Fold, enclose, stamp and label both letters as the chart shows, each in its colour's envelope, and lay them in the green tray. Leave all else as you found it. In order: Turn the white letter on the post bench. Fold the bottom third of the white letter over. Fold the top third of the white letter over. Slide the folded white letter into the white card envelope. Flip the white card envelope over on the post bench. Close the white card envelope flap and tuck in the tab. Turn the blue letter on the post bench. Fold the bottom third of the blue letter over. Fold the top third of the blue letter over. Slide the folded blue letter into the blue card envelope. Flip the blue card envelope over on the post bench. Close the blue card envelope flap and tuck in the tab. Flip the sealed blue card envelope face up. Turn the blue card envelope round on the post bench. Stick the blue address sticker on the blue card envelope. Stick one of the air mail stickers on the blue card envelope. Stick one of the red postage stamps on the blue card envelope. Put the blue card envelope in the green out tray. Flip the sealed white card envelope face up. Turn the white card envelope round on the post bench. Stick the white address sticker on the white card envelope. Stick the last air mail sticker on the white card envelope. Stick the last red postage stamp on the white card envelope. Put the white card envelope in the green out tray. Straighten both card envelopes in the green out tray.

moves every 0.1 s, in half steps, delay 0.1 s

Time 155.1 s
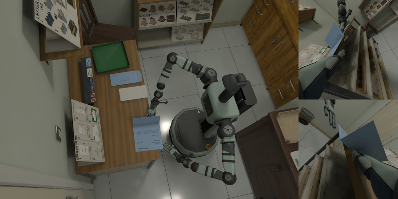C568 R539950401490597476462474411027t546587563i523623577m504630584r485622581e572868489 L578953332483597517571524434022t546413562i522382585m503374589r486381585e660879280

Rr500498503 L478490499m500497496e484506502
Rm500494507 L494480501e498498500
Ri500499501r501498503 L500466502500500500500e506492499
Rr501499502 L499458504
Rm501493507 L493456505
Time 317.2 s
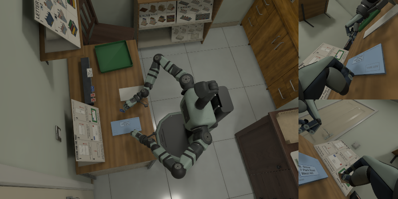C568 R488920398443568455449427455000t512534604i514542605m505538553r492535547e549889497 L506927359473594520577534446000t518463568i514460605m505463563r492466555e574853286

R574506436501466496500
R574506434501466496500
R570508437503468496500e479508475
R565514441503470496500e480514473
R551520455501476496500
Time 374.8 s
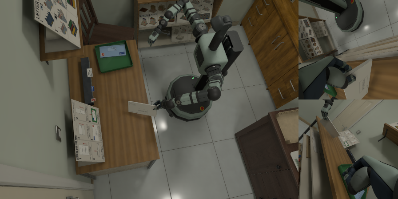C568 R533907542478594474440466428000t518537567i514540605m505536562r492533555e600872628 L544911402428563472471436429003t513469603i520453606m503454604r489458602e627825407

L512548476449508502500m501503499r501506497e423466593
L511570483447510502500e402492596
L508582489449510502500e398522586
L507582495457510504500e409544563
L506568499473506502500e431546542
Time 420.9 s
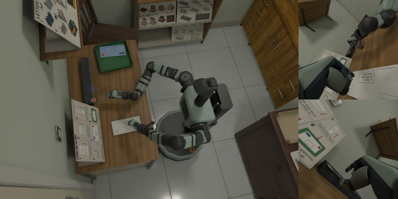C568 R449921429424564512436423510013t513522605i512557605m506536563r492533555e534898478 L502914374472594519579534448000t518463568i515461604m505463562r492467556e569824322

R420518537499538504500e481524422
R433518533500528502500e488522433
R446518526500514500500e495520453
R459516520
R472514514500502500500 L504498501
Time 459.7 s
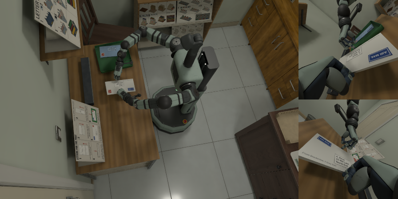C568 R469917471493596472477471407000t517537568i515539604m505537563r491534556e514882563 L477916441480596520565529430000t518463567i515461604m505463562r492467556e550832393

Ri497521503 B500432501
B500432501
Li497479504 B500434501
B500437501
Ri497521503 B500440500
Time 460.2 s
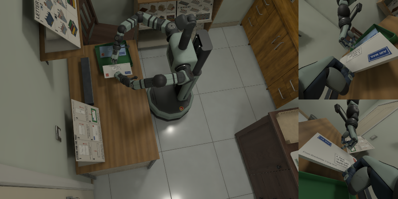C568 R461917503493596472477471407000t517537568i515539604m505537563r491534556e508882592 L470916473480596520566528430000t518463567i515461604m505463562r492467556e544832422

B500444500
Ri497522503 B500448501
Li497481503 B500452501
B500456501
B500461500
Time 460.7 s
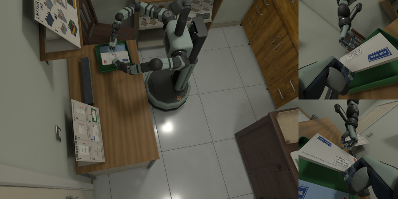C568 R455917534493596472478471407000t517537568i515540604m505537563r491534556e500882625 L464916503480596520566528430000t518463567i515460604m505463562r492467556e537832455

Li497480503 B500467500
B500474500
Li497479503 B500480501
B500486500
Ri497523503 B500493500
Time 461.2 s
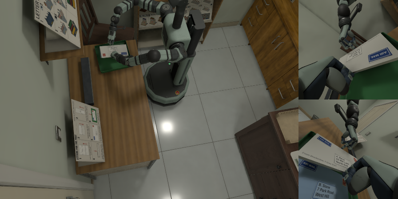C568 R452917547493596472478471407000t517537568i515540604m505537563r491534556e497882638 L461916516480596520566528430000t518463567i515461604m505463562r492467556e534832468

hold
hold
hold
Li497478503
hold
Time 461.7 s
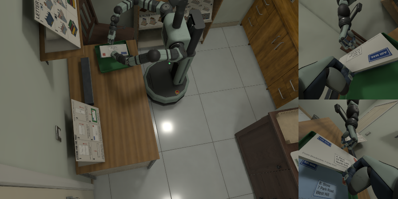C568 R452917547493596472478472407000t517537568i515540604m505537563r491534556e497882639 L461916516480596520566529430000t518463567i515461604m505463562r492467556e534832469

R511502482498496500500 L509498508502498500500
R515508468498492500500 L517504497502496500500
R519518460498490500500i497523503 L520516491502494500500
R518530464498490500500 L517530493502494500500
R514540474 L512538500
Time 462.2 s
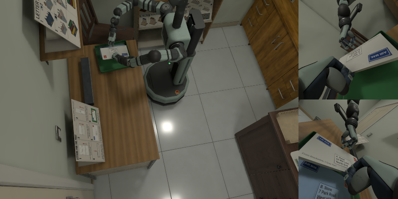C568 R453921543495596472481471406000t517537568i514540605m505537563r491534556e496883637 L463920513479596519569528433000t518463567i515460604m505463562r492467556e535832467

R511540483498496502500 L507540509i497477503
R510540487i497523503 L502540514
R510534487 L500536514
R510528487 L500526514
R510520487e498520488 L502518514
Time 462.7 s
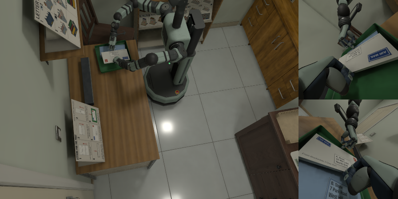C568 R454933542495596472483471406000t517537568i514541605m505537563r491534556e496888635 L464932512480596519570528434000t518463567i514460604m505463562r492467556e530840466

R510516487 L502514514
R510512487 L500510514
R508506487 L500504514
Ri497522503
Li497477503
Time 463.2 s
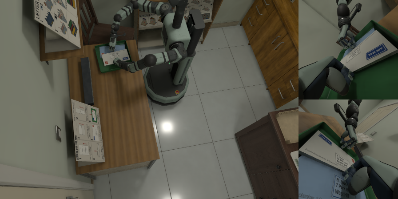C568 R453936542494596472483471406000t517537568i514541605m505537563r491534556e497890635 L464935512479596519570528434000t518463567i514460605m505463562r492467556e529842466

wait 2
R508498487 L496494510
R502500488 L493494503
R498500489i497521503 L490494498
R498498489 L490494496502504502500
R498498489500500500500i498518502 L492484497i498481502
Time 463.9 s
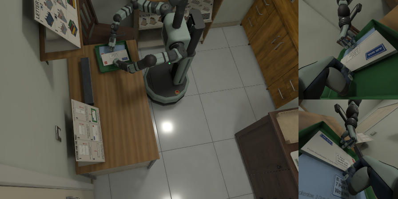C568 R452936542494596471483471406000t517537568i514544606m505537563r491534556e496890634 L463935510479596519570528434000t518463567i514456606m505463562r492467556e529843465

R499498492 L496470499i498482502
R501498494 L502452500502500500500
Ri498513501 L511440496502498500500
Ri499511501 L528440476502492502500i499488501
Ri499507501 L546448453502486502500i499493500
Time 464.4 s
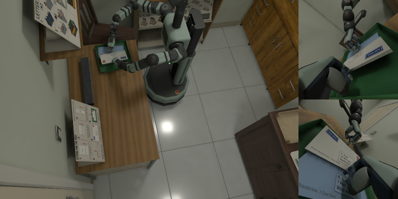C568 R451936541494596471483471406000t517537568i513552607m505537563r491534556e496890633 L463924508478596520570530435000t518463567i512445608m505463562r492467556e536835463

Ri501496499 L559454437502482502500i501506499
Ri502489498 L561458435502480502500i501512498
Ri502487497 L563458435502480502500i502512498
Ri501490498 L561458435502480502500i501509498
Ri501493498 L559460437502482502500
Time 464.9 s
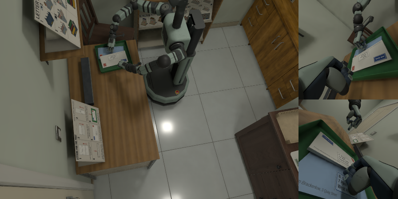C568 R451936540495596471483471406000t517537568i514544606m505537563r491534556e496890633 L478913491472595517579533448000t518463567i514456606m505463562r492467556e558825453

L556464442502482500500
L544472454502486500500
L531480471500490500500i500501500
L517490484
L507496495500498500500e507502493
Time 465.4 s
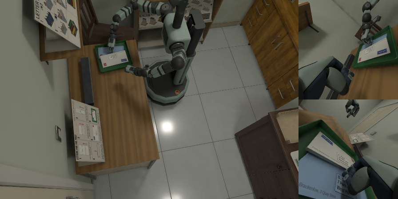C568 R451936540494596471483471406000t517537568i515540604m505537563r491534556e496890633 L489905478469594515585534459000t518463567i514459605m505463562r492467556e573821451

Le501506492
hold
Ri499500500
hold
R502500502
R501500504 L499498504
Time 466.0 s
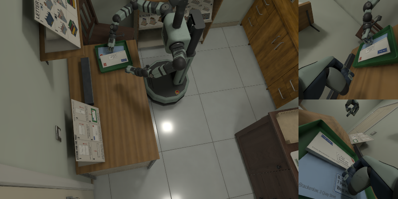C568 R451936540495596471483471406000t517537568i515540604m505537563r491534556e496890633 L490905478469594515585534460000t518463567i514460605m505463562r492467556e575821450

hold
L502498502
hold
hold
R497498491500498500500i499500500
R495498479500496498500
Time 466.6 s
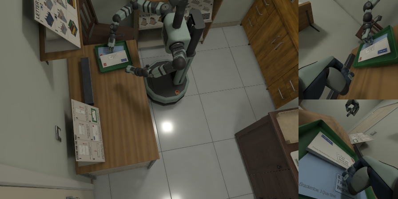C568 R451936540495596471484471406000t517537568i515540604m505537563r491534556e495890632 L490905478469594515585534460000t518463567i514460605m505463562r492467556e575821450

R500498472
R509498467i500501500
R513498468500502502500
R515498468
R515498468498502500500e496512477
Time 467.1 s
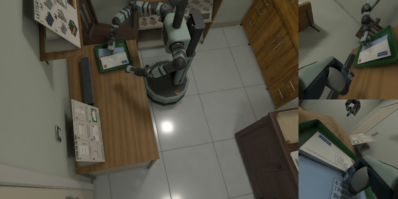C568 R452936532495596472484471406000t517537568i515538604m505537563r491534556e493890627 L490905478469594515585534460000t518463567i514460605m505463562r492467556e575821450

R513494470498504500500i500501500e496512477
R506484487
R501466506i500501500
R503444521500502500500i500501500
R505428531500506500500
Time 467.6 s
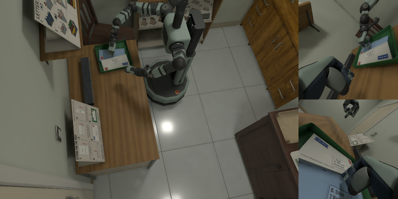C568 R453931529495596471482471406000t517536568i515537604m505537563r491534556e493890625 L490905478469594515585534460000t518463567i514460605m505463562r492467556e575821450

R511438556498512500500i500501500
R520456580498520502500e530494578
R523468595498524502500e542498590
R523472597498524500500i500501500e547496585 L502498502
R521472595498524500500
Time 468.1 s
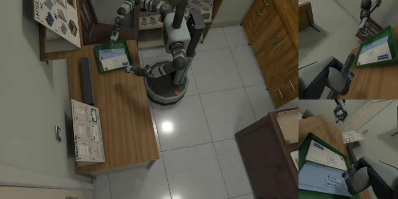C568 R458917550488595471465469411000t517536568i515537603m505537563r491534556e501884646 L490905478469594515585534460000t518463567i514460605m505463562r492467556e575821450

R521472595498524500500
R522472593498524502500
R522472593498524502500
R520474588498522500500
R520476580498520500500
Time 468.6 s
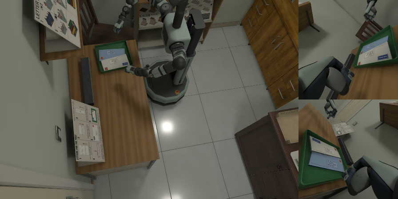C568 R463909575481594473446467422000t517536568i515537603m505537563r491534556e520878666 L490905478469594515585534460000t518463567i514460605m505463562r492467556e574821450

R514480561498514500500
R510486540498510500500
R505492521
hold
hold
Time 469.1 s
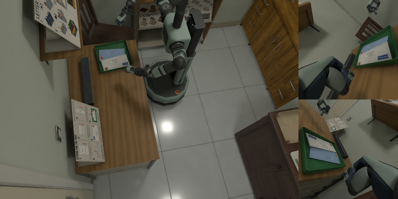C568 R465906585479594473440466428000t517536568i515537603m505537563r491534556e529875672 L490905478469594515585534460000t518463567i514460605m505463562r492467556e574821450

hold
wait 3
R502498498
hold
hold
hold
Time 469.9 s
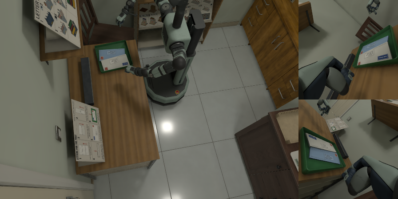C568 R465906585479594473440466427000t517536568i515537603m505537563r491534556e529875672 L490905478469594515585534460000t518463567i514460605m505463562r492467556e574821450

R501506484500502500500 L492508513500498500500
R499512465500506500500 L479516527500494500500
R497520445500510500500e450524470 L463528543500492500500
R497526429500512500500 L450536557500488500500
R497532418500512500500 L445540564500486500500
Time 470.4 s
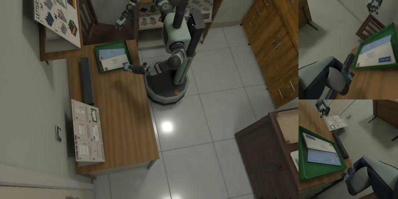C568 R464910576478594474437466431000t517536568i515537603m505537563r491534556e523877668 L484910485469594513587534464000t518463567i514460605m505463562r492467556e566822452

R497530416500512502500 L445542566500486502500
R498530415500514502500 L446542568500486502500
R498530415500514500500e433530414 L449542567500486502500
R498532415500512500500e442532410 L454546557500488502500
R499532419500512500500e451526415 L466552545500492500500
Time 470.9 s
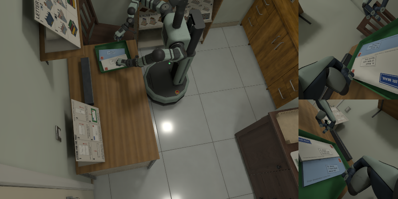C568 R462920551475594477428466439000t517536568i515537603m505537563r491534556e501886645 L467923504467594508591534477000t518463567i514460605m505463562r492467556e537829469

R499528433502510502500e465522430 L484550524500496500500
R500526447502506502500e481526444 L497546506
R502538464500504500500e493530470 L502536498
R501548480e504530490 L504524499
R501548492e510530502 L502512500
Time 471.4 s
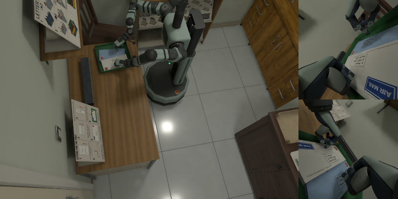C568 R462930538473594480425466443000t517536568i515537603m505537563r491534556e496893632 L465934507467594508591534479000t518463567i514460605m505463562r492467556e529837472

R502538500e511526508
R500530502
R500522500
R500512500
Ri499502501
